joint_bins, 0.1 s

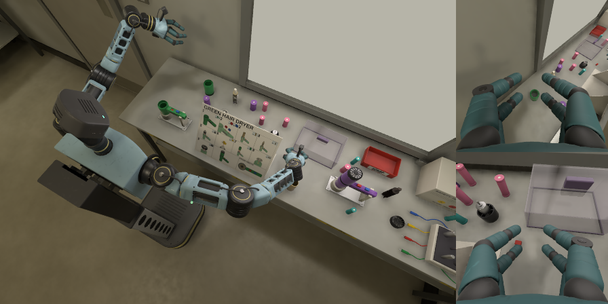R joints 95 84 -123 63 -32 31 -151, 528 -631 905, 72 7 -69, 9 -100 0, 33, tips 19 -24 131, 19 25 131, -19 24 131, -19 -25 131. L joints 81 18 -33 67 -115 81 -102, 681 83 1230, 56 -56 -60, -71 -71 0, 30, tips 19 23 131, 19 -23 131, -19 -23 131, -19 23 131. Torso joints 702. Base. Camera -41 -573 1997, 35 21 -91, 47 -88 -2

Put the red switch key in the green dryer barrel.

122 126 132 129 133 125 124 77 128 128 128 128 128 128 128 128 128 128 128 128 128 128 128 128 128 128 128 68 128 128 128 128 128 128 128 128 128 128 128 128 128 128 128 128
